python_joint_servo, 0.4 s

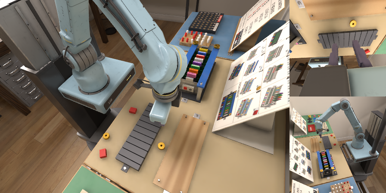R joints 14 25 -1 109 -14 55 -36, 512 -113 138, 0 1 -100, 12 -99 -1, 34. Torso joints 460. Base. Camera 632 -383 567, -37 53 -76, 88 46 -11
arm.servo_j([0.237, 0.430, -0.014, 1.897, -0.237, 0.952, -0.636])
arm.gripper.move(0.034)
torso.move(0.460)
base.move(0.000, 0.000, 0.000)

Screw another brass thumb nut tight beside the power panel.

arm.servo_j([0.345, 0.511, 0.015, 1.886, -0.237, 0.863, -0.839])
